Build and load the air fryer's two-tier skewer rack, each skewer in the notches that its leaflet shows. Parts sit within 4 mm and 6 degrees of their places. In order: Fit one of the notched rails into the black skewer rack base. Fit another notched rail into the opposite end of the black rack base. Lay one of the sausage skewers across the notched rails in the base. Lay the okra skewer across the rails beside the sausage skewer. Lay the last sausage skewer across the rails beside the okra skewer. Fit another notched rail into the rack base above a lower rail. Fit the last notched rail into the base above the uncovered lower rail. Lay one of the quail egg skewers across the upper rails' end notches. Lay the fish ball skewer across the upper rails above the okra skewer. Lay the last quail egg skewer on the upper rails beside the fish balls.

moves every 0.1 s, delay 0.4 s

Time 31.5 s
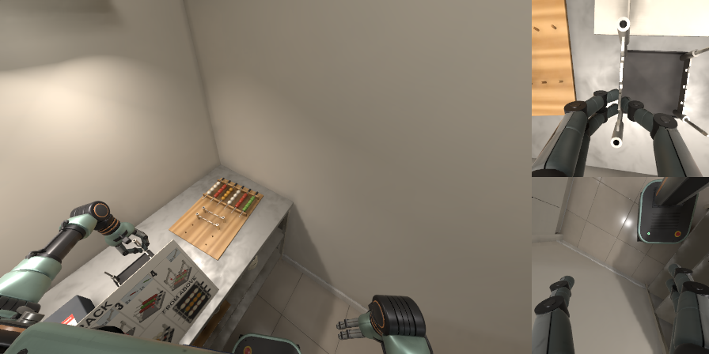C544 R574674265511599496401512506126t500425646i512574647m488574647e564624188 L372680329525597495444510417000t500507645i512492647m488493647e379602259 E507544

L501528499
L500525499
L501520499
L501513499
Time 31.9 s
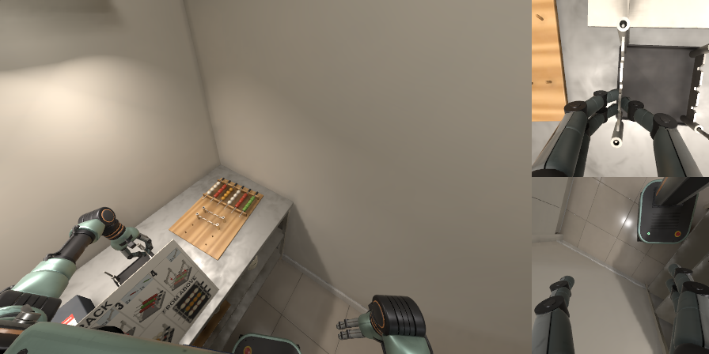C544 R574674265511599496401512506126t500425646i512574647m488574647e564624188 L373692329525597495445510417000t500507645i512492647m488493647e385607262 E507544

L500506499
hold
hold
hold
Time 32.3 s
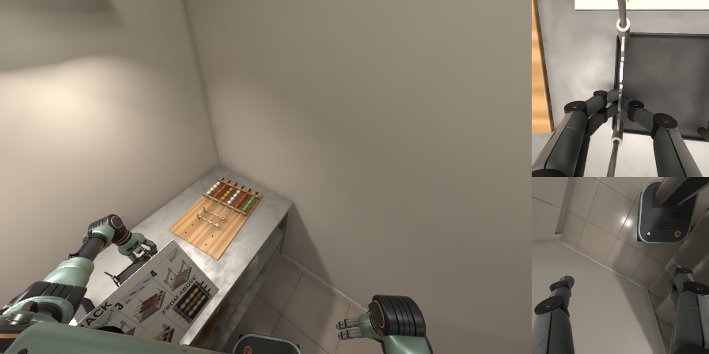C544 R574674265511599496401512506126t500425646i512574647m488574647e564624188 L372700329525597495444510417000t500507645i512492647m488493647e390610267 E507544

L501500499499500500500t500491496i500507497m500507497
Lt500497499i500502499m500502499
L501500499500500500500t500501500i500499500m500499500
Lt500502500i500498500m500498500
Lt500503500i500497500m500496500
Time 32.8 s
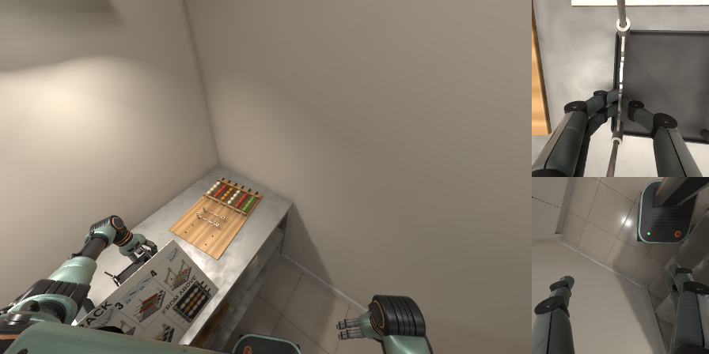C544 R574674265511599496401512506126t500425646i512574647m488574647e564624188 L372700329525597495444510417000t500507645i512492647m488493647e391610268 E507544

Lt500504500i500495500m500495501
Lt500506500m500492501
Lt500504499m500492501
Lm500491502
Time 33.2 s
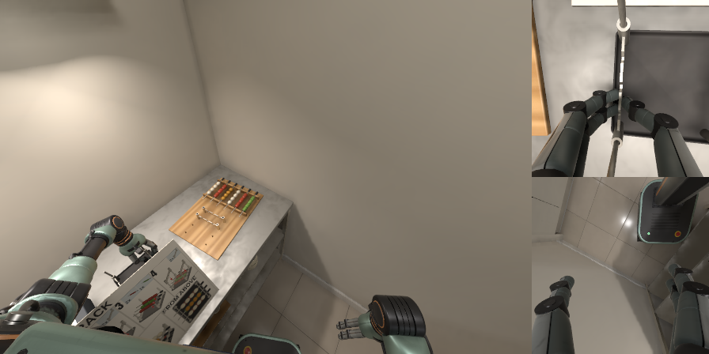C544 R574674265511599496401512506126t500425646i512574647m488574647e564624188 L372700329525597494444509417001t500510646i512491647m488492646e391611268 E507544

Lm500491502
Lm500491502
L501499500m500490503
L501497500t500502501i500498500m500489503
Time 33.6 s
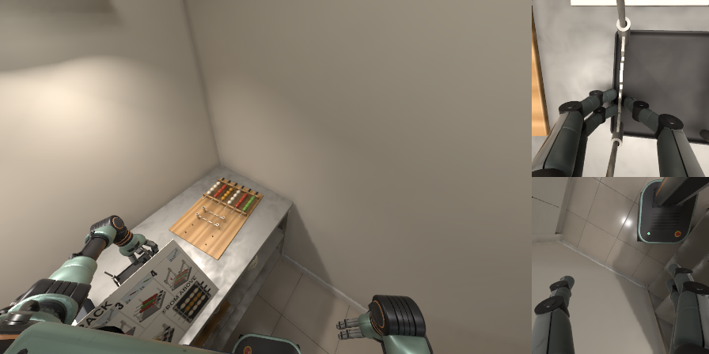C544 R574674265511599496401512506126t500425646i512574647m488574647e564624188 L372701329525597494444509417010t500515645i512486647m488490645e391611268 E507544

L501490500m500489503
L501481500m500494502
L500468499501499501500m500503500
L500457498m500505499
L501454498501500501500m500505499
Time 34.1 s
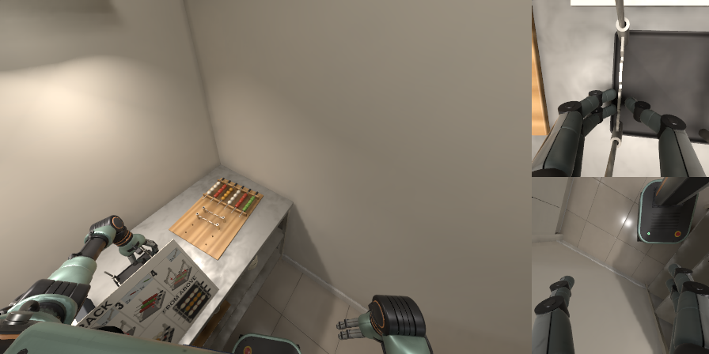C544 R574674265511599496401512506126t500425646i512574647m488574647e564624188 L372700329525597494444509417015t500516645i512485647m488482647e390610267 E507544

L501458499501500500500m500503499
L502468499501499500500
L502480499
L501491499
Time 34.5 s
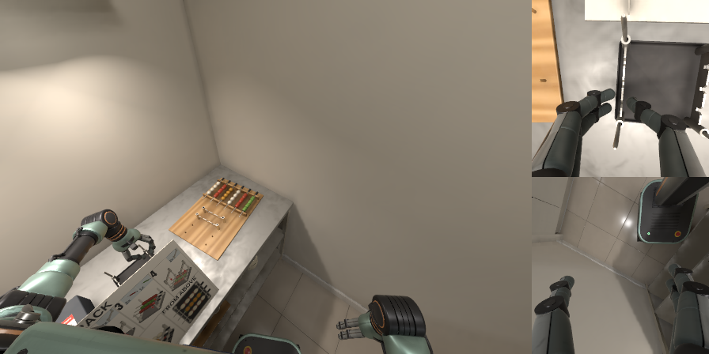C544 R574674265511599496401512506126t500425646i512574647m488574647e564624188 L372683329523597496445509417016t500517646i512484647m488483647e380603258 E507544

hold
hold
hold
L501498499
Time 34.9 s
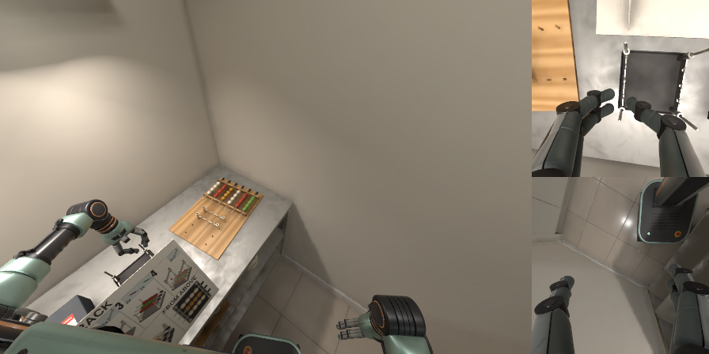C544 R574674265511599496401512506126t500425646i512574647m488574647e564624188 L372674329523597497446510417016t500517646i512484647m488484647e375596255 E507544

B505497501
B515492502
B525486503
B534480504
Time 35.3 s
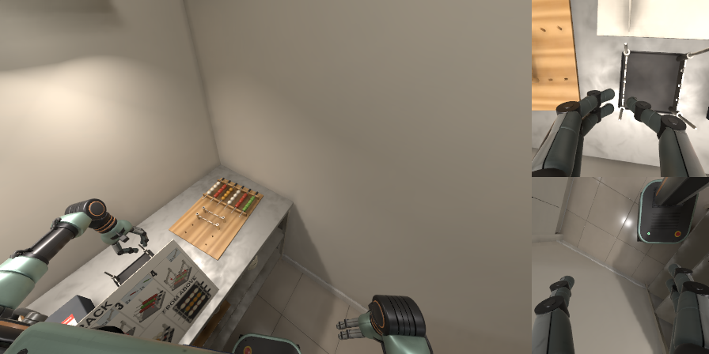C544 R574674265511599496401512506126t500425646i512574647m488574647e564624188 L372674329523597497446510417016t500517646i512484647m488484647e375596256 E507544

B543475505
B549472506
B553471506
B557468507
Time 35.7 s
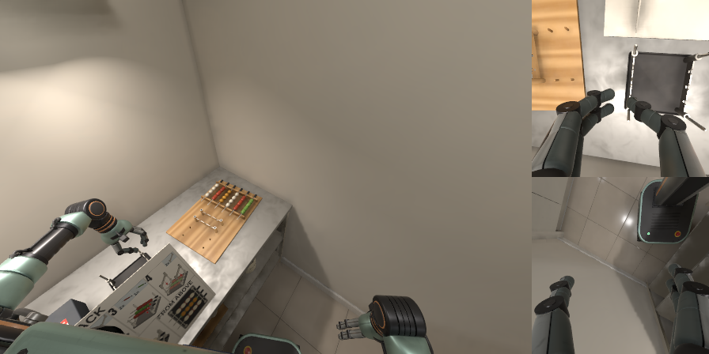C544 R575674265512599496401512506126t500425646i512574647m488574647e564624187 L373673330523597497446511417016t500517646i512484647m488484647e374596255 E508544

B556469507
B554470506
B550472506
B546474506
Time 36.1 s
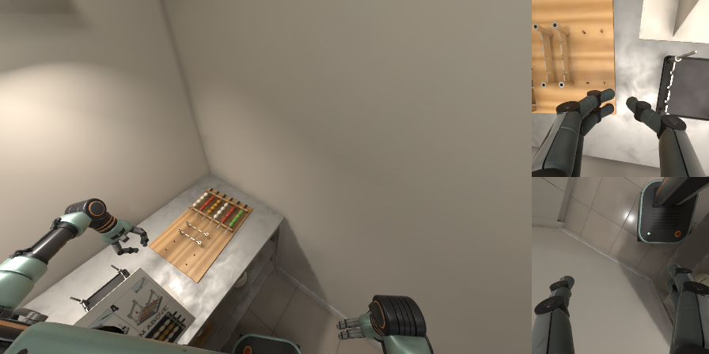C544 R575674265511599496401512506126t500425646i512574647m488574647e562624185 L372673329523597497446510417016t500517646i512484647m488484647e373596253 E507544

B538478505
B529483503
B519489502
B509495501
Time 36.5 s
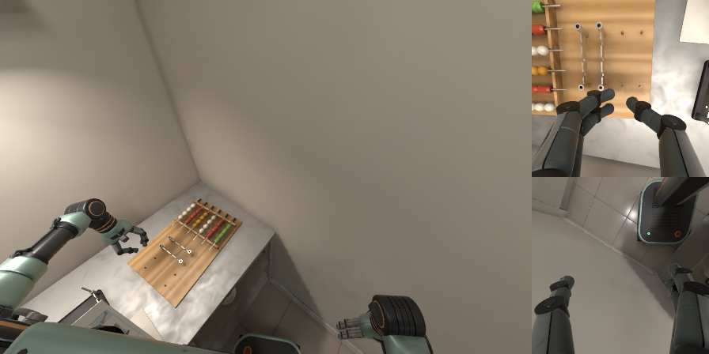C544 R574674264511599495401511506126t500425646i512574647m488574647e563624187 L372673328523597497446510417016t500517646i512484647m488484647e374596255 E507544

hold
hold
hold
hold
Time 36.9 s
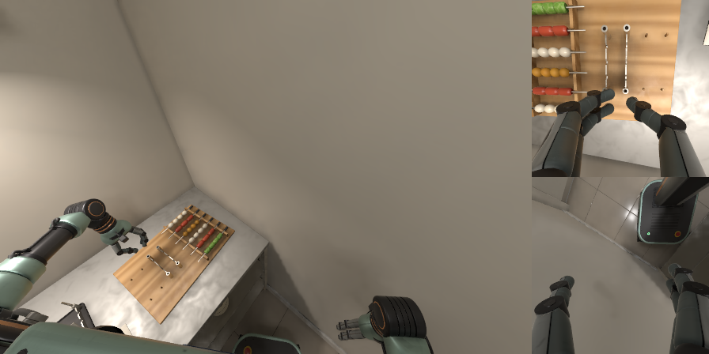C544 R574674263511599495401511506126t500425646i512574647m488574647e563624186 L372673328523597496445510417016t500517646i512484647m488484647e373595253 E507544

hold
hold
hold
hold
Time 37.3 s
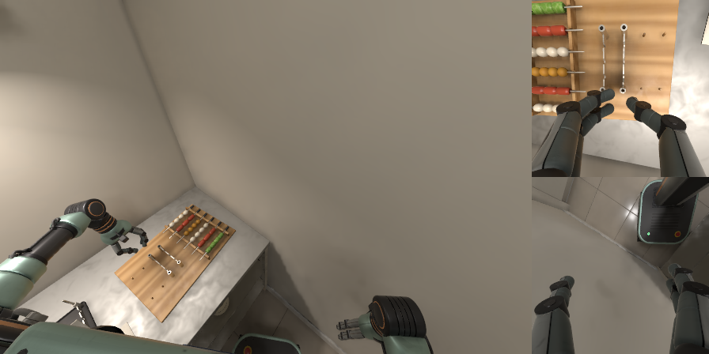C544 R575674265512599496401512506126t500425646i512574647m488574647e565624189 L373674329523597497446510417016t500517646i512484647m488484647e375596256 E508544

hold
E511502
E535505
E568509
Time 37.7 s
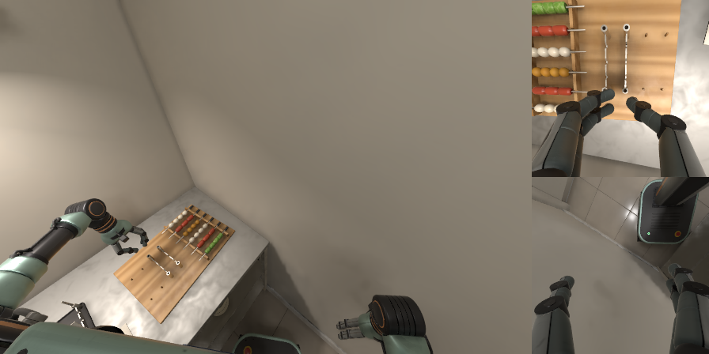C544 R574674265511599496401512506126t500425646i512574647m488574647e564624188 L372673329523597497446510417016t500517646i512484647m488484647e374596255 E507544

E600514
E624518
E637520
E636519
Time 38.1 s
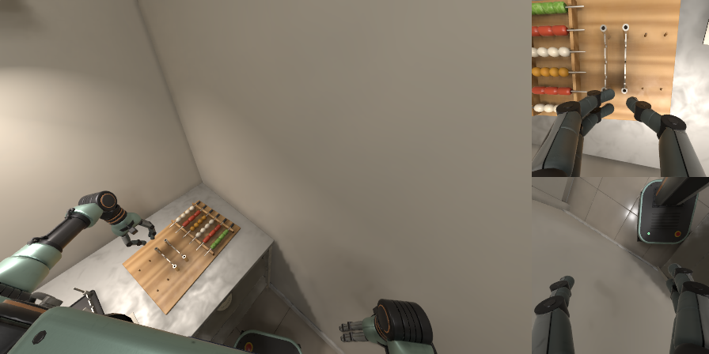C545 R578674255511599494402512518126t500425646i512574647m488574647e558624181 L386673344522597494436510424016t500517646i512484647m488484647e379596271 E515545

E622517
E594513
E557508
hold
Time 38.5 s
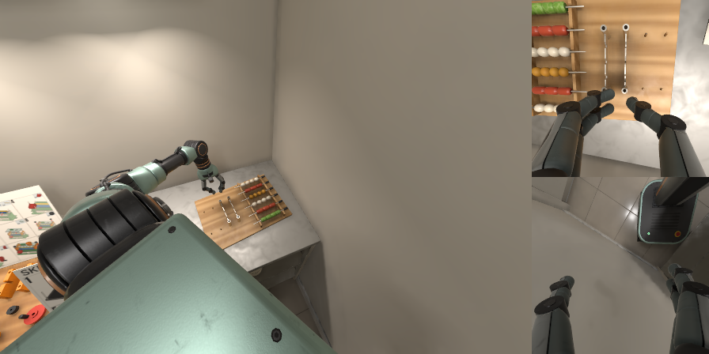C549 R579672211506599489427512567126t500425646i512574647m488574647e523622159 L463672389516597483405510470016t500517646i512484647m488484647e418594330 E547550

hold
hold
hold
hold
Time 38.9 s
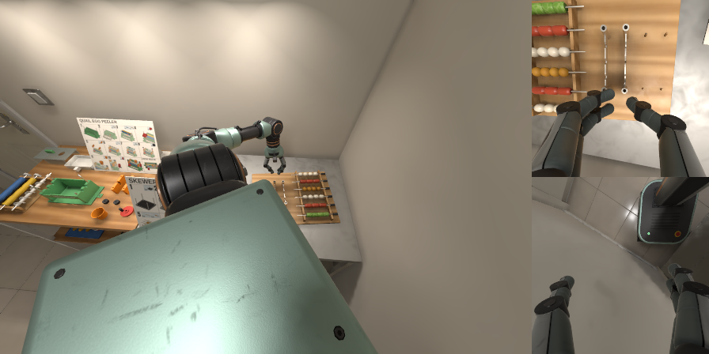C552 R569671188502599488452512587126t500425646i512574647m488574647e498621156 L515671393509597479401510502016t500517646i512484647m488484647e454593352 E565552

hold
L504499498501496500500t500503500i500497500m500498500
L510499498501490501500t500507500i500493500m500494500
L514499499501486502500
L517499499502483502500m500495500
L518500498502482502500
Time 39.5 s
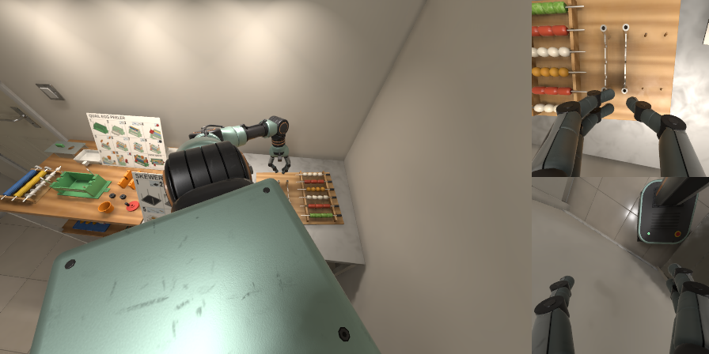C552 R568671187502599488453512587126t500425646i512574647m488574647e498621156 L517671393510597480400510500016t500517646i512484647m488484647e455593352 E566552

L518500498502482502500
L519499498502482502500
L519499498502482502500
L519499498502482502500
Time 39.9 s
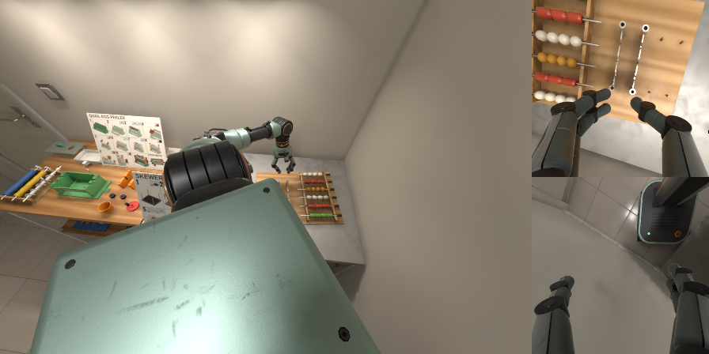C552 R568671187502599488453512587126t500425646i512574647m488574647e498621156 L523671393511598484402508480028t500523646i512478647m488478647e459598351 E566552

L518499499502482502500
L518499499502481502500
L519500498502481501500
L519500498503482501500
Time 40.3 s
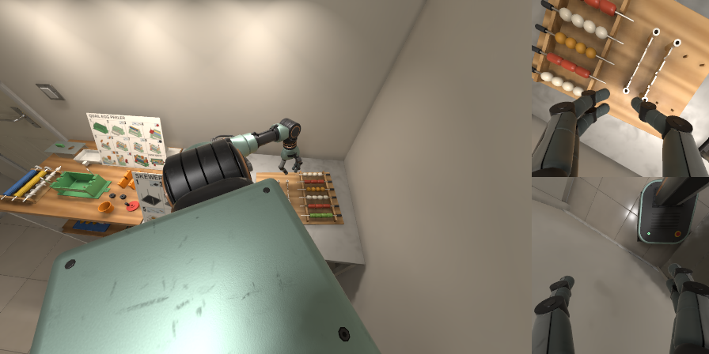C552 R568671187502599488453512587126t500425646i512574647m488574647e498621156 L532671393512599489411505454029t500524646i512477647m488478647e465603348 E566552

L518499499503482502500
L519499498502482502500
L519500498502482502500
L519501498502482502500
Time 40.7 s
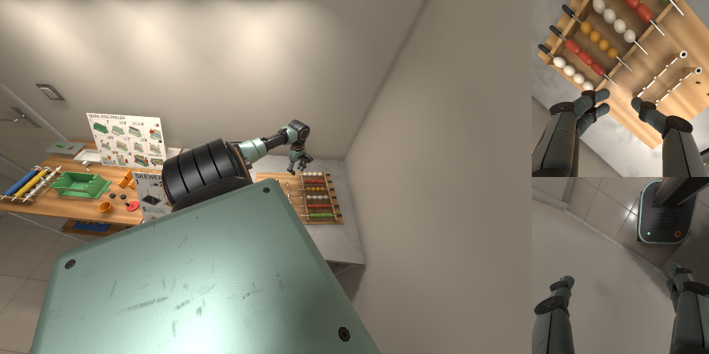C552 R568671187502599488453512587126t500425646i512574647m488574647e497621156 L540672393511599495428505431029t500524646i512477647m488478647e472607346 E566552

L518501499502481502500
L518501499502482502500
L519503498502482502500
L519505498502482502500
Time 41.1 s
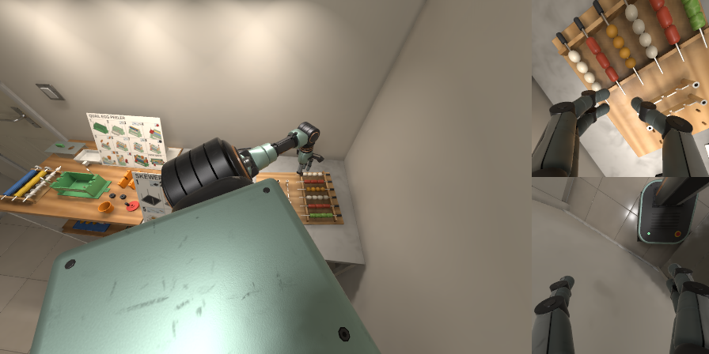C552 R568671187502599488453512587126t500425646i512574647m488574647e497621156 L550672393508600501452505412029t500524646i512477647m488478647e483610343 E566552

L519506499502482502500
L518511499502482502500
L516516499503484502500
L511516499502490501500
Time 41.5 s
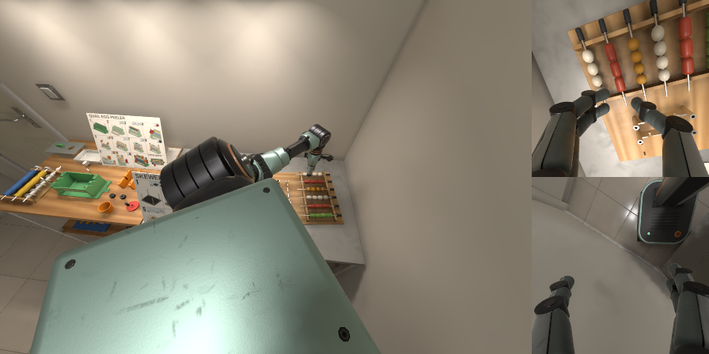C552 R568671187502599488453512587126t500425646i512574647m488574647e497621156 L558674393504600505478506403029t500524646i512477647m488478647e494612339 E566552

L504513499501496500500
L499507499
hold
L499499499
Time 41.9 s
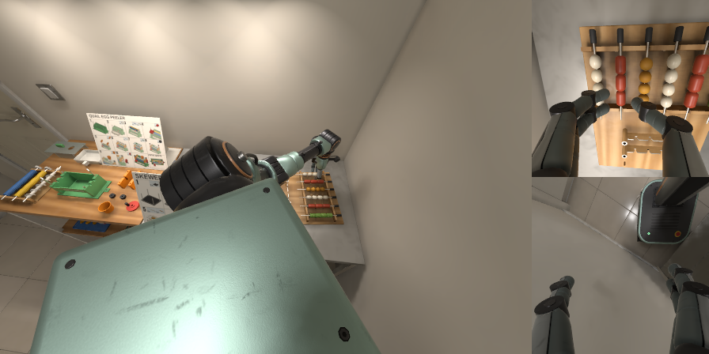C552 R568671187502599488453512587126t500425646i512574647m488574647e497621156 L564681393500600508500508400029t500524646i512477647m488477647e505610337 E566552

hold
L500500499
L500507500
L499514502
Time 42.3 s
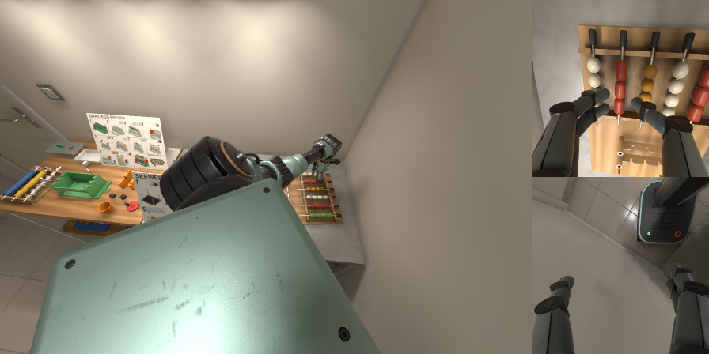C552 R568671187502599488453512587126t500425646i512574647m488574647e497621156 L565683393500600509501509400029t500524646i512477647m488477647e506610336 E566552

L499519502
L499521501t500495500i500505500m500505500
L499518500t500494500i500506500
L499513499t500494500m500505500
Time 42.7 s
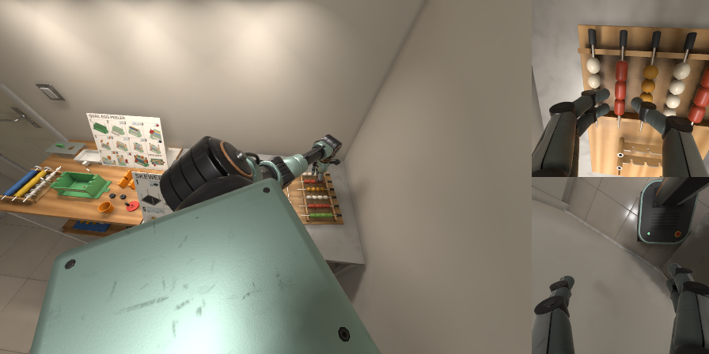C552 R568671187502599488453512587126t500425646i512574647m488574647e497621156 L565686393500600508501508400029t500524646i512477647m488477647e508609336 E566552

L500506499t500494500i500506500m500506500
Lt500497500i500503500m500505500
Lt500497499i500503499m500502499
Lt500492497i500505498m500504498
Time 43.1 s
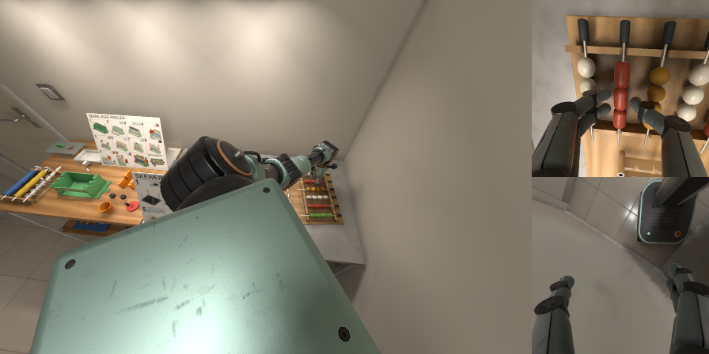C552 R568671187502599488453512587126t500425646i512574647m488574647e497621156 L565694394500600508501508400021t500520646i512481647m488481647e513606336 E566552

Lt500488495i500508497m500507497
Lt500488495i500509497m500508497
L499497499t500488495i500510497m500509497
L499490499
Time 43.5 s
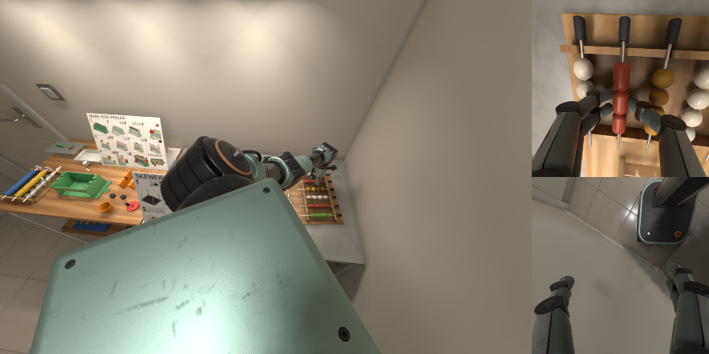C552 R568671187502599488453512587126t500425646i512574647m488574647e497621156 L565695394500600509501509400018t500518646i512483647m488483647e514605337 E566552

L499481499
L499470499i500510496
L498462499
L498457499
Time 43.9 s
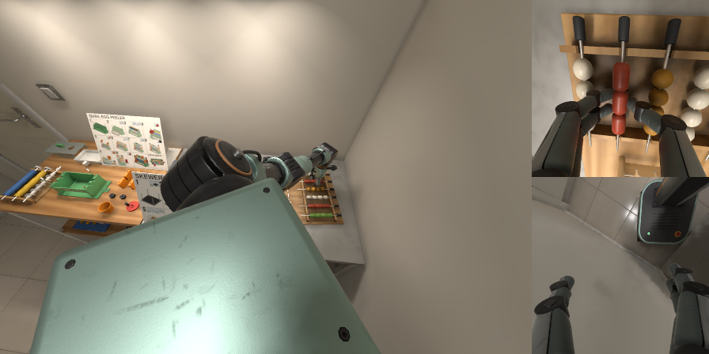C552 R568671187502599488453512587126t500425646i512574647m488574647e497621156 L565693394500600509501509400016t500517645i512483647m488483647e512607336 E566552

L499458499
L500470499
L500481499
L500490500
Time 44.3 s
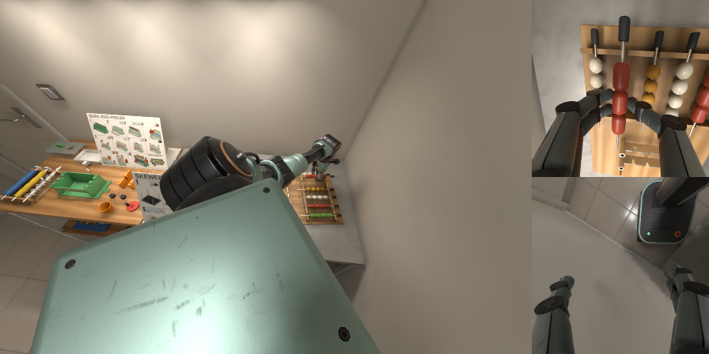C552 R568671187502599488453512587126t500425646i512574647m488574647e497621156 L565676394500600509501509400016t500517645i512483647m488483647e505610337 E566552

hold
hold
hold
B499501500
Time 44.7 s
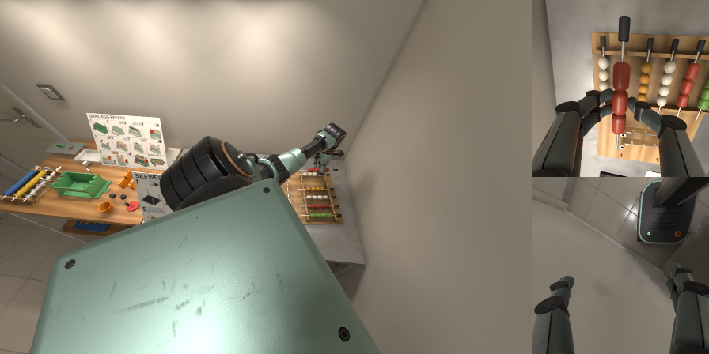C552 R568671187502599488453512587126t500425646i512574647m488574647e497621156 L565670394500600509501509400016t500517645i512483647m488483647e503609338 E566552

B492505503
B480512507
L495498499 B468519511
B458525514
B455527516
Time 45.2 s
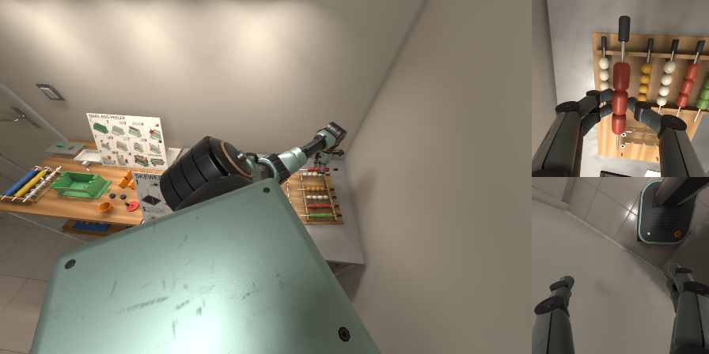C552 R568671187502599488453511587126t500425646i512574647m488574647e496621156 L564670394500600509501509400016t500517645i512483647m488483647e501609339 E566552

B457525515
B465520512
B477513508
hold
